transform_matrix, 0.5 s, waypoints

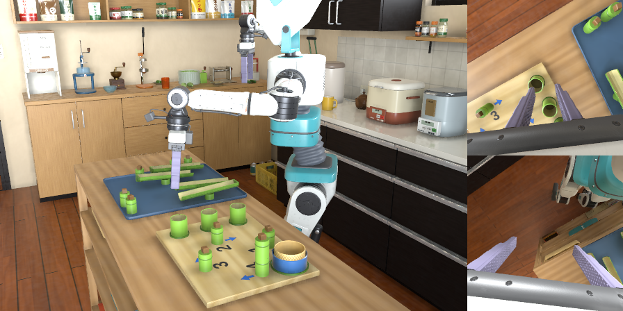R 299 -270 374, 0 0 -100, 0 100 0, 128. L 340 624 177, 9 3 -100, 32 -95 0, 45. Base. Camera -137 1858 656, 22 -93 -29, -97 -23 -1
right matrix: -1.000 -0.001 0.001 0.299 -0.001 1.000 0.000 -0.270 -0.001 0.000 -1.000 0.374; gripper: 0.128
left matrix: 0.945 0.316 0.085 0.340 0.315 -0.949 0.031 0.624 0.091 -0.002 -0.996 0.177; gripper: 0.045
base: 0.000 0.000 0.000

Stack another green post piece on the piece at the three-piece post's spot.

right matrix: -1.000 0.000 0.000 0.299 0.000 1.000 0.000 -0.270 0.000 0.000 -1.000 0.374
left matrix: 0.934 0.332 0.129 0.497 0.329 -0.943 0.043 0.522 0.136 0.002 -0.991 0.142; gripper: 0.042
